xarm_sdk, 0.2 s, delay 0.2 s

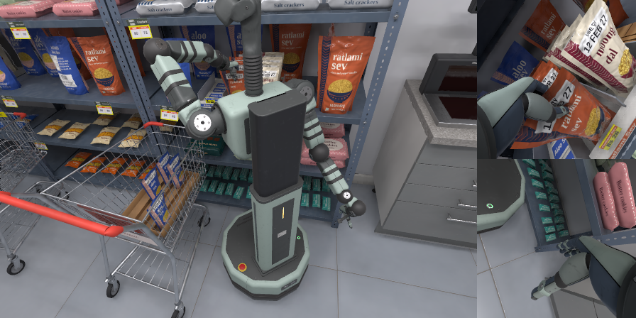R -214 -355 490, -19 -13 -97, 94 -30 -15, 81, tips 13 -10 103, 18 89 104, 3 90 105, -11 90 102. L 438 -103 1071, 15 -21 -97, -55 80 -25, 4, tips 14 -29 105, 17 -46 106, 3 -46 105, -10 -40 103. Base. Camera -704 392 1631, 69 -28 -67, -44 -89 -8
right.set_servo_cartesian([-213.6, -355.2, 489.8, -171.5, 10.2, 73.9])
right.set_gripper_position(850)
right.move_thumb(12.5, -10.4, 103.3)
right.move_index(17.7, 89.0, 104.3)
right.move_middle(3.3, 89.6, 105.3)
right.move_ring(-10.5, 89.9, 102.2)
left.set_servo_cartesian([437.8, -103.1, 1071.2, -165.3, 0.3, -145.3])
left.set_gripper_position(46)
left.move_thumb(13.5, -28.8, 105.0)
left.move_index(17.3, -45.8, 106.0)
left.move_middle(3.1, -45.8, 105.4)
left.move_ring(-10.3, -40.5, 103.0)
base.move(0.0, 0.0, 0.0)

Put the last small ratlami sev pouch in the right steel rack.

right.set_servo_cartesian([-213.8, -355.2, 489.8, -171.5, 10.2, 73.9])
left.set_servo_cartesian([447.7, -117.1, 1068.9, -164.9, 0.2, -145.2])
left.set_gripper_position(0)
left.move_thumb(12.9, -32.8, 103.7)
left.move_index(18.0, -43.2, 104.5)
left.move_middle(3.1, -45.7, 105.0)
left.move_ring(-10.2, -39.6, 102.3)
